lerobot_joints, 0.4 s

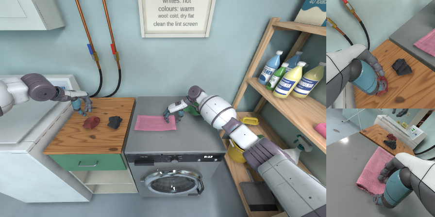R joints 66 23 -46 66 87 -76 -67, 783 -66 882, -1 11 -99, 0 99 11, 44, tips 21 26 153, 30 90 155, 6 90 154. L joints 124 74 -122 106 72 -42 32, 692 430 1047, 1 0 -100, -99 17 -1, 14, tips 21 -41 153, 29 -76 155, 6 -76 155. Torso joints 531. Base. Head 0 40. Camera 161 0 1516, 76 0 -64, 0 -100 0
{"right_j1.pos": 66.0, "right_j2.pos": 23.4, "right_j3.pos": -46.5, "right_j4.pos": 65.7, "right_j5.pos": 86.7, "right_j6.pos": -76.3, "right_j7.pos": -66.6, "right_grip.pos": 37, "right_thumb_x.pos": 21.1, "right_thumb_y.pos": 26.0, "right_thumb_z.pos": 153.3, "right_index_x.pos": 29.9, "right_index_y.pos": 90.2, "right_index_z.pos": 154.5, "right_middle_x.pos": 5.6, "right_middle_y.pos": 90.3, "right_middle_z.pos": 154.3, "left_j1.pos": 124.0, "left_j2.pos": 73.7, "left_j3.pos": -121.7, "left_j4.pos": 106.4, "left_j5.pos": 72.1, "left_j6.pos": -41.7, "left_j7.pos": 31.8, "left_grip.pos": 12, "left_thumb_x.pos": 21.2, "left_thumb_y.pos": -40.9, "left_thumb_z.pos": 153.1, "left_index_x.pos": 29.4, "left_index_y.pos": -75.6, "left_index_z.pos": 154.9, "left_middle_x.pos": 6.0, "left_middle_y.pos": -75.7, "left_middle_z.pos": 154.8, "t1.pos": 530.7, "forward.pos": 0.0, "left.pos": 0.0, "turn_left.pos": 0.0, "pan.pos": 0.0, "tilt.pos": 40.1}

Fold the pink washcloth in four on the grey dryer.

{"right_j1.pos": 65.8, "right_j2.pos": 23.2, "right_j3.pos": -46.5, "right_j4.pos": 65.3, "right_j5.pos": 86.6, "right_j6.pos": -76.0, "right_j7.pos": -67.1, "right_grip.pos": 37, "right_thumb_x.pos": 21.3, "right_thumb_y.pos": 26.0, "right_thumb_z.pos": 153.3, "right_index_x.pos": 29.8, "right_index_y.pos": 90.3, "right_index_z.pos": 154.5, "right_middle_x.pos": 5.7, "right_middle_y.pos": 90.3, "right_middle_z.pos": 154.3, "left_j1.pos": 124.0, "left_j2.pos": 73.7, "left_j3.pos": -121.7, "left_j4.pos": 106.4, "left_j5.pos": 72.1, "left_j6.pos": -41.7, "left_j7.pos": 31.8, "left_grip.pos": 12, "left_thumb_x.pos": 21.2, "left_thumb_y.pos": -41.0, "left_thumb_z.pos": 153.1, "left_index_x.pos": 29.5, "left_index_y.pos": -75.6, "left_index_z.pos": 154.4, "left_middle_x.pos": 6.0, "left_middle_y.pos": -75.9, "left_middle_z.pos": 155.0, "t1.pos": 530.7, "forward.pos": 0.0, "left.pos": 0.0, "turn_left.pos": 0.0, "pan.pos": 0.0, "tilt.pos": 40.1}
